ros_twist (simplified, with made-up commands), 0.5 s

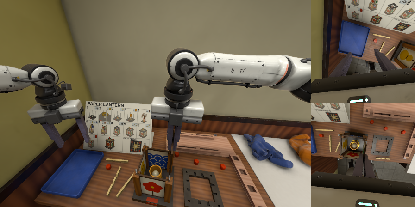R 386 -146 1068, 0 0 -100, -44 -90 0, 5. L 540 200 1026, 0 0 -100, 0 -100 0, 80. Base. Camera 157 -24 1374, 83 -23 -50, -27 -96 0

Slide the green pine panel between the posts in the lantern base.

right_twist: {linear: {x: 0.000, y: -0.001, z: -0.072}, angular: {x: 0.00, y: 0.00, z: 0.00}}
right_gripper: {position: 0.004}
left_twist: {linear: {x: 0.000, y: 0.000, z: 0.000}, angular: {x: 0.00, y: 0.00, z: 0.00}}
left_gripper: {position: 0.080}
cmd_vel: {linear: {x: 0.000, y: 0.000}, angular: {z: 0.000}}
